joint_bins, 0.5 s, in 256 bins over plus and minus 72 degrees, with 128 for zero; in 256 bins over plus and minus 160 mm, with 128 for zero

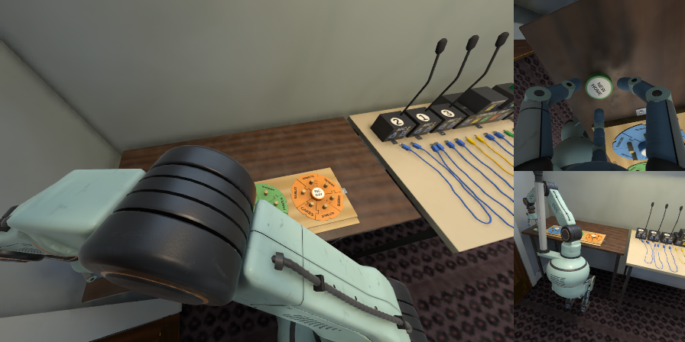R joints -69 38 79 -13 60 122, 205 545 820, 0 0 -100, 68 -73 0, 61, tips 0 -38 147, 33 19 147, -34 19 147. Torso joints 121. Base. Head -12 56. Camera 59 195 1358, 55 -12 -83, -21 -98 0

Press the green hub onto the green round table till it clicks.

129 130 129 128 124 128 75 128 134 128 122 125 128 133 125 128 128 128 128 128 128 128
